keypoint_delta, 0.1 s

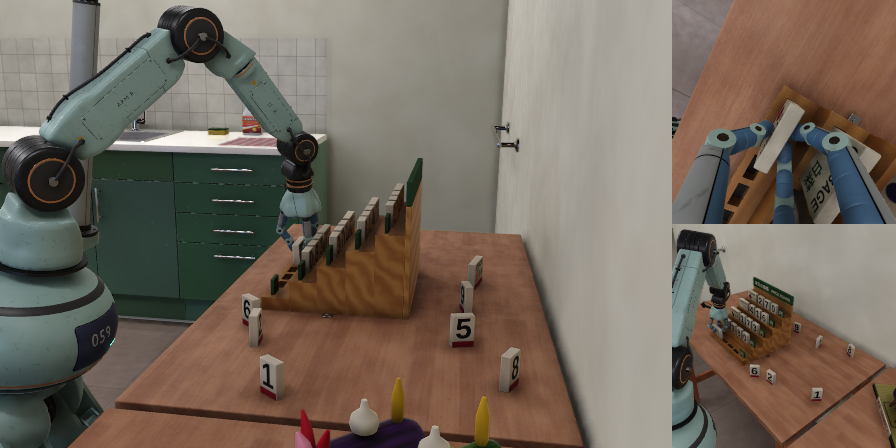R -77 448 1613, 3 98 21, 99 1 -17, 16, tips 0 -22 147, 11 7 146, -12 7 146. Base. Camera 1333, 0 24 97, 100 0 0

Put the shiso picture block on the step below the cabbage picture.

R505502501508500496478501501t500506498i497497498m504496498 B500500500
